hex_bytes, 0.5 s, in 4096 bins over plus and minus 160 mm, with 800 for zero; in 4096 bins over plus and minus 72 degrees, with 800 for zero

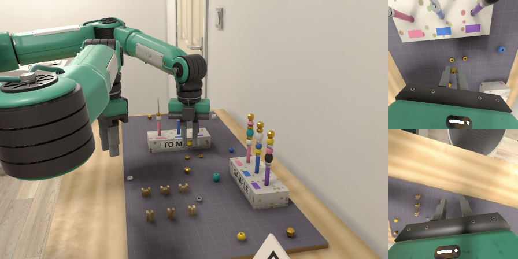R -192 321 734, 0 100 0, -61 0 79, 32. L -12 379 913, 0 100 -1, 100 0 -6, 17. Base. Camera 450, 0 35 94, 100 0 0

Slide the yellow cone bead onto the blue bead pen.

7FD803800800800800B57B156CE3057F880C913E20800800800
